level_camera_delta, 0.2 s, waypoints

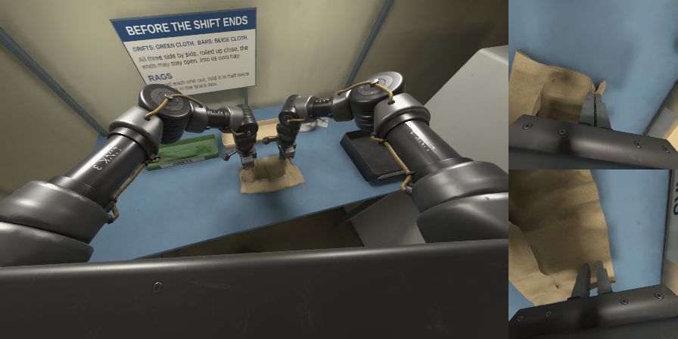R 132 655 479, 0 100 2, -24 -2 97, 12. L -37 657 434, 0 100 2, -24 -2 97, 2. Base. Head -3 57. Camera 670, 0 84 54, 100 0 0

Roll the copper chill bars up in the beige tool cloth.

R499497502499500500510 L500503499500500500498 B500500500
